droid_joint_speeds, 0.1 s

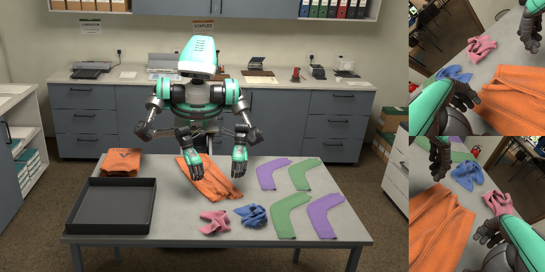R joints 67 19 -48 85 47 -78 19, 607 -17 89, -7 4 -100, 88 48 -4, 50, tips 15 15 125, 21 80 126, 4 80 125, -13 80 122, -28 82 109. L joints 48 25 -22 100 31 -91 20, 593 170 94, -4 -6 -100, -99 14 3, 50, tips 15 -15 125, 21 -80 125, 4 -80 125, -13 -80 122, -28 -82 109. Torso joints 217. Base. Camera 2068 -86 1012, -90 6 -44, 5 100 3

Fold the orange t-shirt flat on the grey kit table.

[0.26, -0.56, 0.01, -1.06, 0.13, 0.40, -0.45, 0.49, 0.000, 0.014, 0.010, 0.000, 0.000, 0.000, -0.002, -0.010, 0.000, 0.000, -0.013, 0.000, -0.010, -0.026, 0.000, 0.07, -0.14, 0.05, -0.36, -0.17, 0.28, 0.20, 0.50, -0.002, -0.034, 0.000, 0.000, 0.000, 0.000, 0.000, 0.000, 0.000, 0.000, 0.013, 0.000, 0.000, 0.016, 0.000, 0.000, 0.000, 0.000, 0.00]
